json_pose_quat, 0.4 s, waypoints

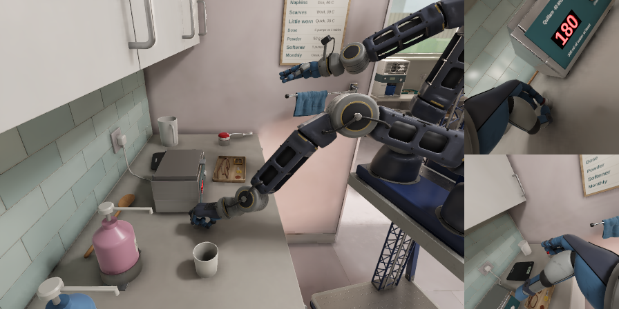R 525 -363 415, 93 -10 -36, -14 -99 -8, 81, tips 13 -10 103, 18 89 104, 3 90 105, -11 90 102. L 874 -137 11, 30 -16 -94, -83 44 -34, 1, tips 15 -32 91, 15 -55 91, 5 -36 62, -8 -34 55. Camera 912 493 562, -20 -88 -44, -98 22 0
{"right": {"position": [0.525, -0.363, 0.415], "rotation": [0.006, 0.820, -0.083, 0.566], "gripper": 0.081, "thumb": [0.013, -0.010, 0.103], "index": [0.018, 0.089, 0.104], "middle": [0.003, 0.090, 0.105], "ring": [-0.011, 0.090, 0.102]}, "left": {"position": [0.874, -0.137, 0.011], "rotation": [0.089, -0.508, 0.844, -0.148], "gripper": 0.001, "thumb": [0.015, -0.032, 0.091], "index": [0.015, -0.055, 0.091], "middle": [0.005, -0.036, 0.062], "ring": [-0.008, -0.034, 0.055]}}

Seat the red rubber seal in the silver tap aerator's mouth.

{"right": {"rotation": [0.006, 0.820, -0.083, 0.567]}, "left": {"position": [0.874, -0.137, 0.007], "gripper": 0.000, "thumb": [0.015, -0.036, 0.091], "index": [0.014, -0.054, 0.092]}}
